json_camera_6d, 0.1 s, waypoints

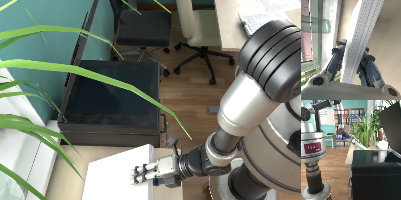R -33 245 746, -78 37 51, 62 48 61, 30. Camera 1061, 0 -60 -80
{"arm": {"position": [-0.033, 0.245, 0.746], "rotation": [0.021, -0.795, 0.607, 0.625, 0.484, 0.612], "gripper": 0.030}}

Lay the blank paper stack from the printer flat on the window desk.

{"arm": {"position": [-0.025, 0.248, 0.753], "rotation": [0.008, -0.785, 0.620, 0.641, 0.480, 0.599], "gripper": 0.039}}
